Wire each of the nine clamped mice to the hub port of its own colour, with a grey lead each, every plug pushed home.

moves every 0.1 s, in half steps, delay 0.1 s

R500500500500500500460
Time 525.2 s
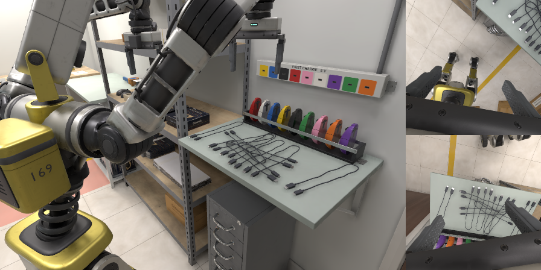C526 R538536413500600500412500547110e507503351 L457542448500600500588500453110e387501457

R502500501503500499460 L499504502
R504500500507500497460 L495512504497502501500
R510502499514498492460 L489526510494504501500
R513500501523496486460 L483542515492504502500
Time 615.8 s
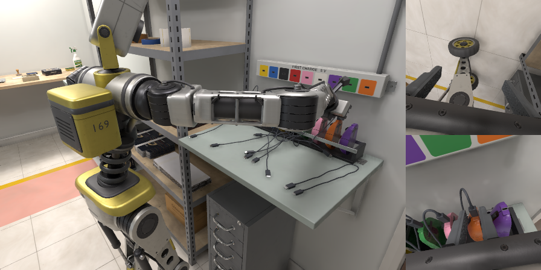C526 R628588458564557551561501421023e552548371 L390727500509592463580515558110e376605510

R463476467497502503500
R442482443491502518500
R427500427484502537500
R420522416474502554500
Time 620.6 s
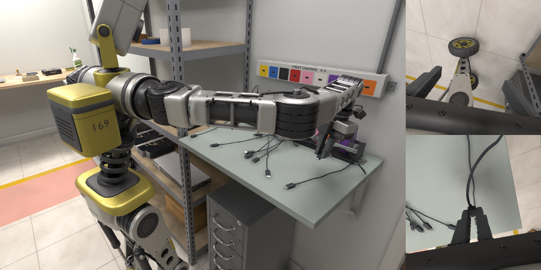C526 R598599415497599510550510414012e547547359 L390727500509592463580515558110e376605510

R591442571540492431500
R592444574539494429500
R594448575538496431500
R594464575531496439500e510496519 Le499500502
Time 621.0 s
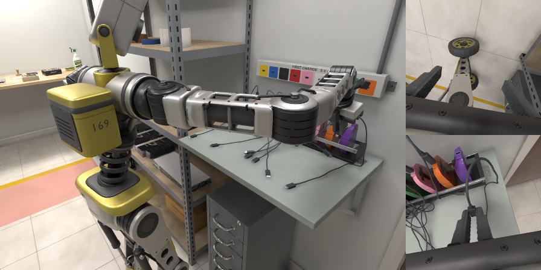C526 R618586431544581539559507419012e546548357 L390727500509592463580515558110e376605510

R590484573525498449500e521494542
R571502558513498469500
R546518538504500489500
R524516517
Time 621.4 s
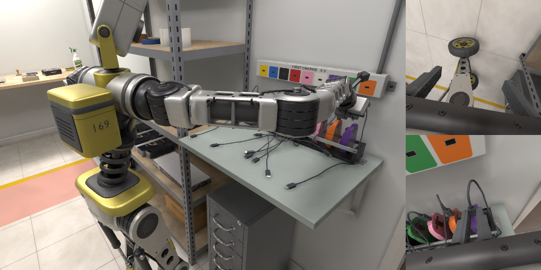C526 R636583446565558550561500421012e550547366 L390727500509592463580515558110e376605510

hold
R500502500500500500500
hold
hold
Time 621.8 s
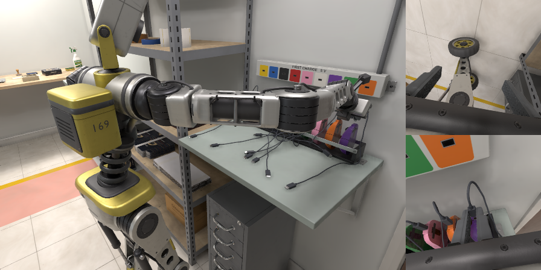C526 R637584447565557550561500421012e551547368 L390727500509592463580515558110e376605510

hold
R501502498
hold
R500502500
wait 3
R498504499
R498508499500498500500
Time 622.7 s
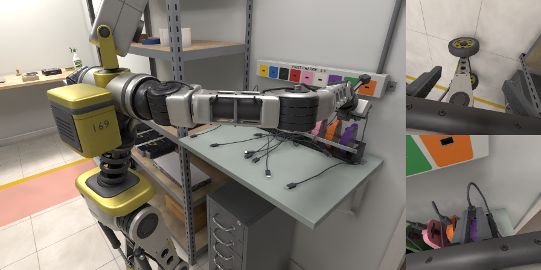C526 R637585447565558550561500421012e551547368 L390727500509592463580515558110e376605510

R499512497
R500514500
R500516500
R500518500499500502500
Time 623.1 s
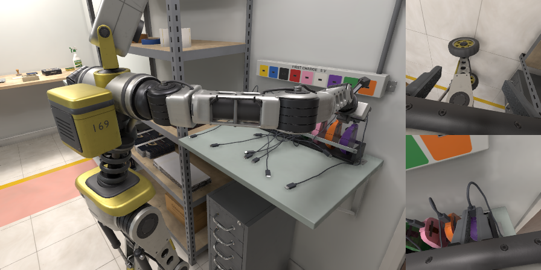C526 R637587446565557551562500421012e551548367 L390727500509592463580515558110e376605510

R500524500497500503500
R500530500494500506500
R499534502
R500532500495500507500
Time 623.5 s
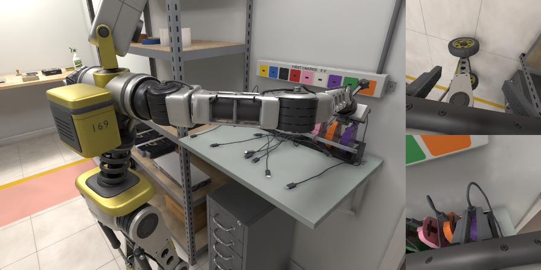C526 R637588446564558550562500421012e551548368 L390727500509592463580515558110e376605510

R500534500
hold
hold
R500526500
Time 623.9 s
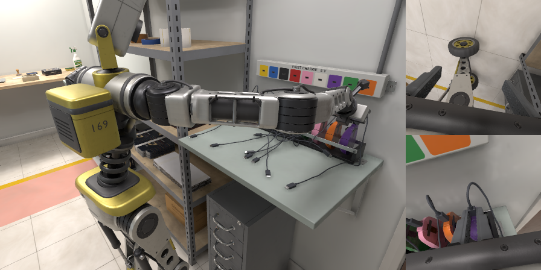C526 R637588446565557551562500421012e551548368 L390727500510592463580515558110e376605510

R500518500497500503500
R500508500499500502500
R500502500500500500511
R499500502
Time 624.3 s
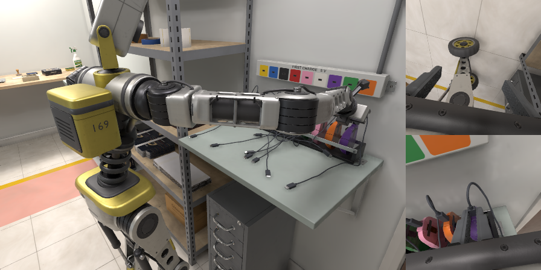C526 R637589446565557550562500421023e551548368 L390727500509592462580515558110e376605510

hold
hold
hold
hold
R484486486500500500495
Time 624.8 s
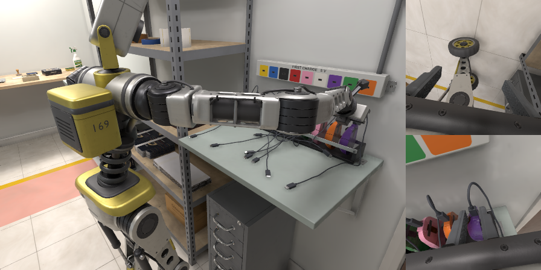C526 R637588446565557550562500421023e551548368 L390727500509592463580515558110e376605510

R463472474496498499500
R442476472482486491500
R430492483464474481500
R434516500449466475500
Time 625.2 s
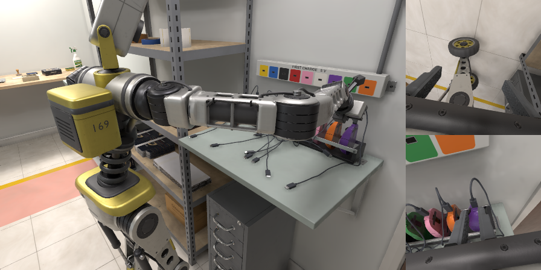C526 R627584442564559549567489426018e546548357 L390727500509592463580515558110e376605510

R446532514444460473500
R453544523441456474500
R455546524441456474500
R455546524442454477500e511494521
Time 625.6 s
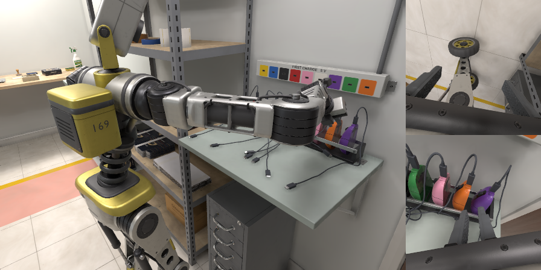C526 R615591445563565542578450462018e547549359 L390727500509592463580515558110e376605510

R456548522442454477500e513492524 Le498500499
R462550522445454480500
R471552521449456483500
R486550516462466488500
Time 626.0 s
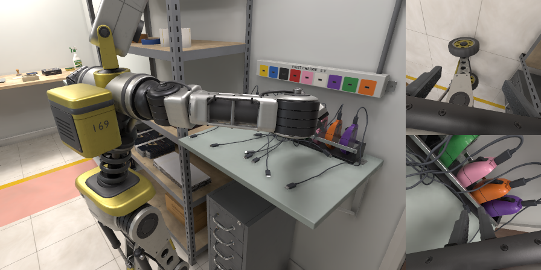C526 R606602450561571535571432515018e550548365 L390727500509592462580515558110e376605510

R500544511477480492500
R504526506491492497500
hold
R498502499
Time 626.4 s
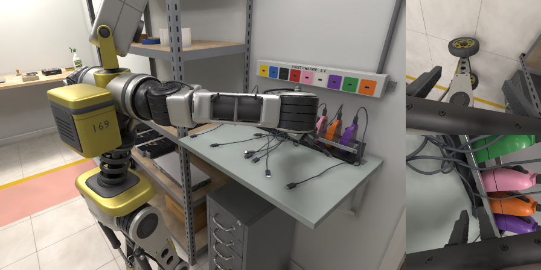C526 R606609452560573532564432534018e551548369 L390727500509592463580515558110e376605510

hold
R502502501500500500495
R515514505
R528528510
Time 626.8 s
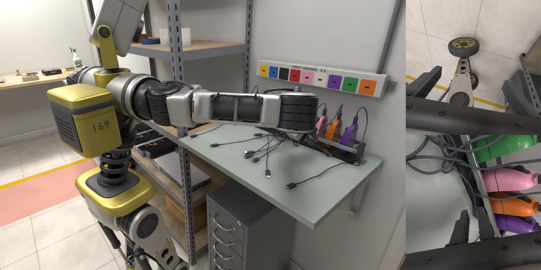C526 R607611452560573532565432534013e552548370 L390727500509592463580515558110e376605510

R534538512
R533540514
R531536515
R525528513
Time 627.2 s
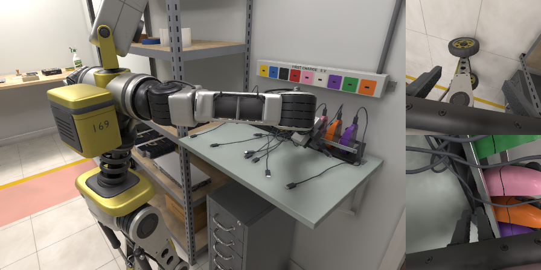C526 R613618455560573532565432534013e554551377 L390727500509592463580515558110e376605510

R514516507
hold
hold
R500500500500500500487
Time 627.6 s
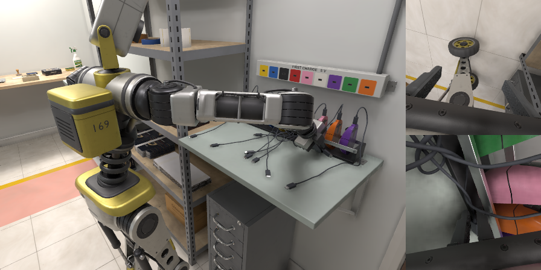C526 R616621456560573532565432534013e554552379 L390727500509592463580515558110e376605510

hold
hold
hold
hold
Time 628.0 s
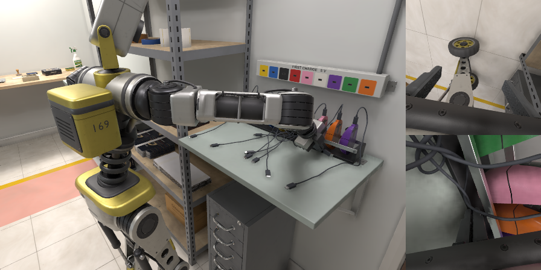C526 R616621456560573532565432534002e554552379 L390727500509592463580515558110e376605510

hold
hold
hold
R483490488
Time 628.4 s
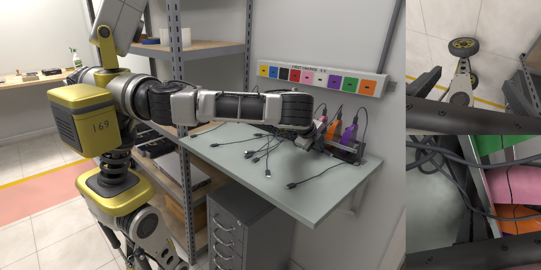C526 R616621456560573532565432534002e554552379 L390727500509592463580515558110e376605510

R465482472
R450480461499502504500e489486447
R443486458497504508500
R437492456497506509500
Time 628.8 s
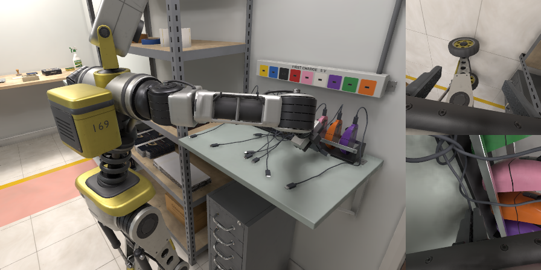C526 R608618450559574531566433534002e551550369 L390727500509592463580515558110e376605510

R436500453495508513500
R438508454493508512500
R441516457493508512500
R452522463
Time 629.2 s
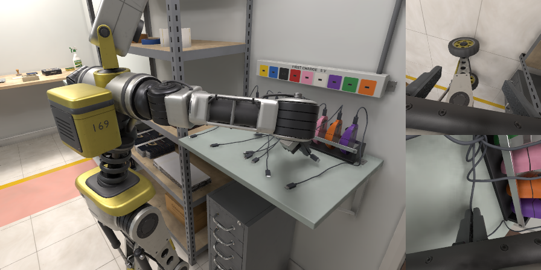C526 R594618440555580524573440533002e547550359 L390727500509592463580515558110e376605510

R467522473499502504500
R481514487
hold
R500500500
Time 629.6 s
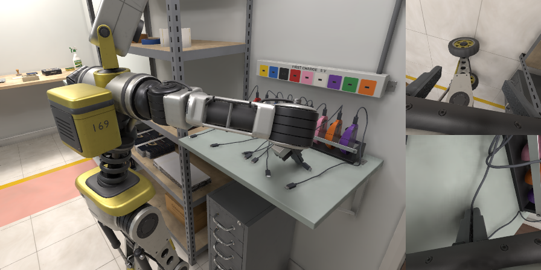C526 R588622435553582523575443532002e546551356 L390727500509592462580515558110e376605510

hold
hold
hold
hold
